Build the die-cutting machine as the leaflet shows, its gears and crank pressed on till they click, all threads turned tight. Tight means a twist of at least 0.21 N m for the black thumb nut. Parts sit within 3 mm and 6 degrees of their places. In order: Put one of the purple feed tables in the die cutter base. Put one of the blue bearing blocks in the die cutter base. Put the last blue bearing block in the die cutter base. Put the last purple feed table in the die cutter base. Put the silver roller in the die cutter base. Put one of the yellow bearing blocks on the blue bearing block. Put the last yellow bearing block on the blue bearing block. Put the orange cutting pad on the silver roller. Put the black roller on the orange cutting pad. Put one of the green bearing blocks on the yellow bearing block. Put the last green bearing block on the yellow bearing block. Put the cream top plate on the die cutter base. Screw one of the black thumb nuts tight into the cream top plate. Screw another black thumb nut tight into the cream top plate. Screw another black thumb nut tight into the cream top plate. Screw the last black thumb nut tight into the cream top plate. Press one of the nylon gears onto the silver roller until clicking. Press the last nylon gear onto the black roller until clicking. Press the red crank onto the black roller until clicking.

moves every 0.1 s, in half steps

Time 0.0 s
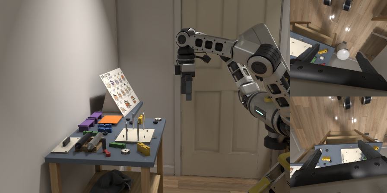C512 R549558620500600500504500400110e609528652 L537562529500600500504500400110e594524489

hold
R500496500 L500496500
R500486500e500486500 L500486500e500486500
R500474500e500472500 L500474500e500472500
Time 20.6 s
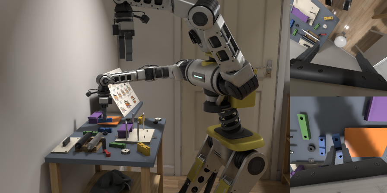C512 R439613638499600500488500599019e502557673 L481523518500600500529500404110e546486492

R552410483500508497500
R573428477501512498500
R589448470500514500500
R599464465498514499500
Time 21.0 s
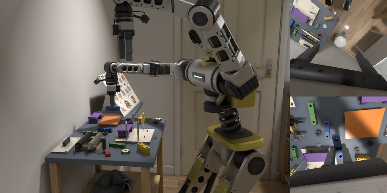C512 R453597633499600501496499600019e509552678 L481523518500600500529500404110e546486492

R602478464500516497500
R604488464500516497500
R604490464500516497500
R593492468498514499500
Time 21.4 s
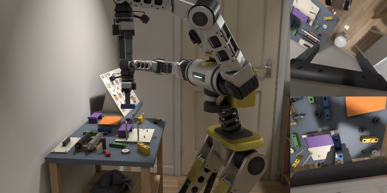C512 R472594626499600501506499600019e516549683 L481523518500600500529500404110e546486492

R572494476498512499500
R545496486
R519498492500504497500
hold
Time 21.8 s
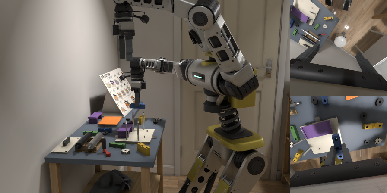C512 R485592622499600500513500599019e519548685 L481523518500600500529500404110e546486492

hold
hold
R501516498500498500500
R501530498
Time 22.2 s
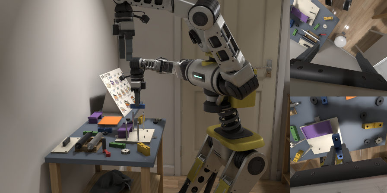C512 R485593621500600500513500599019e518549685 L481523518500600500529500404110e546486492

R500530500500498500500
R500522500
R500512500
R500504500
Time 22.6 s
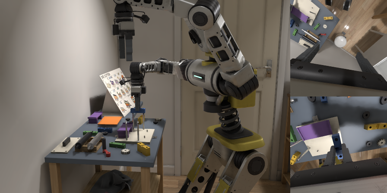C512 R485598621500600500512500599019e519549685 L481523518500600500529500404110e546486492

hold
hold
R500508500
R500516500
R499516502
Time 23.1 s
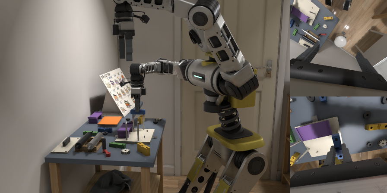C512 R485600621500600500512500599019e519550685 L481523518500600500529500404110e546486492

R497510503
R500508500
R504510495502500501500
R506510499
